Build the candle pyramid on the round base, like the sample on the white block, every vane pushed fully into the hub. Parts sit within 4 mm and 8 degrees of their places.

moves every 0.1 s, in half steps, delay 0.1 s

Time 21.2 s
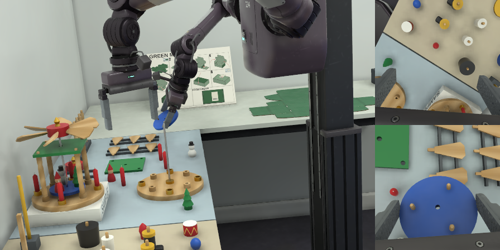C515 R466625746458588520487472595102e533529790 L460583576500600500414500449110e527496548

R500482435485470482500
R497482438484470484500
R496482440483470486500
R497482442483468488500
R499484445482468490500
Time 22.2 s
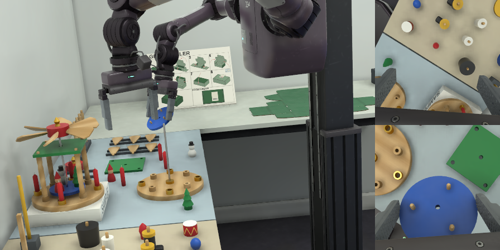C515 R464616715480594472430507571102e526531788 L460583576500600500414500449110e528496548

R500484462482468503500
R500484462482468505500
R500484462481468507500
R500484462480470508500
R500482462480470508500
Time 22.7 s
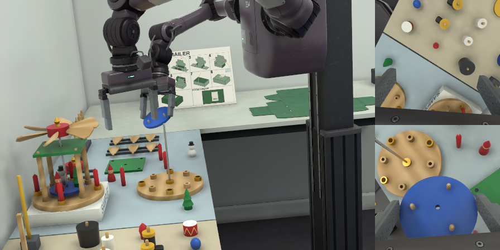C515 R463612704489586451411514544102e524532787 L460583576500600500414500449110e528496548

R500482462478470510500
R500482460477472512500
R500482460479474512500
R498480460479474514500
R498480461479474514500e477502493
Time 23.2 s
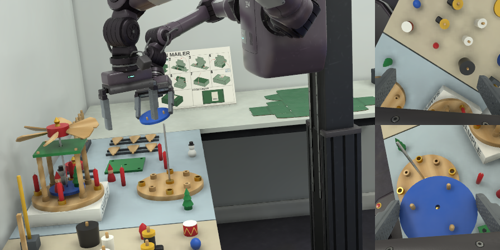C515 R463607693497574432402510516102e521534786 L460583576500600500414500449110e528496548

R500480462479476514500
R500484468481482513500
R502490480487488508500
R501492490494494504500
R501496496
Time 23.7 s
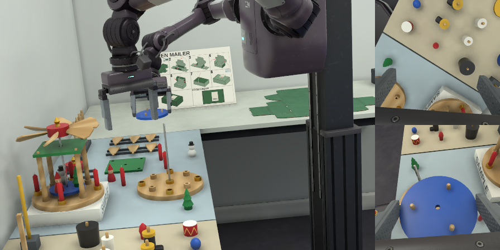C515 R462604685503562421400500497102e517534785 L460583576500600500414500449110e528496548

R503498499
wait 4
R502500501
hold
hold
R503498499
